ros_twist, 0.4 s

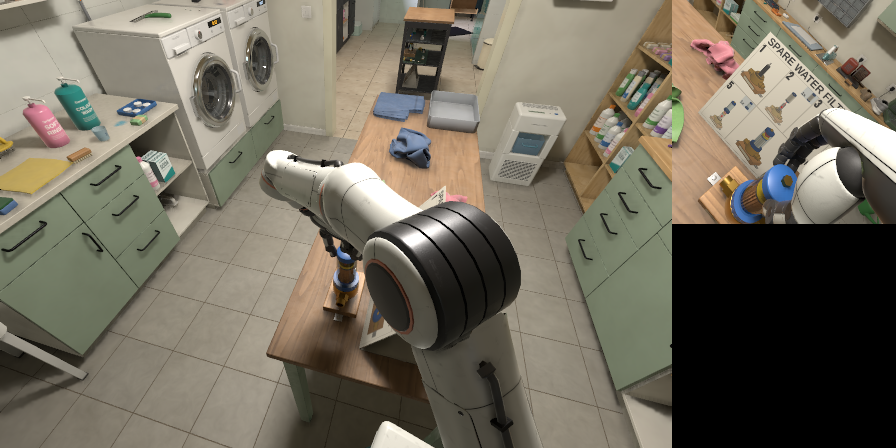R 477 413 198, 0 0 -100, 48 -88 -1, 46, tips 22 31 177, 34 97 178, 9 99 178, -14 60 79, -31 59 72. Camera 12 197 817, 62 33 -71, 47 -88 0

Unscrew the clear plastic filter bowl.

twist: {linear: {x: -0.002, y: 0.001, z: 0.000}, angular: {x: 0.00, y: 0.00, z: 1.89}}
gripper: {position: 0.031}
thumb: {thumb_x: 0.000, thumb_y: 0.000, thumb_z: 0.000}
index: {index_x: 0.000, index_y: 0.000, index_z: 0.000}
middle: {middle_x: 0.000, middle_y: 0.000, middle_z: 0.000}
ring: {ring_x: 0.000, ring_y: 0.000, ring_z: 0.000}
little: {little_x: 0.000, little_y: 0.000, little_z: 0.000}
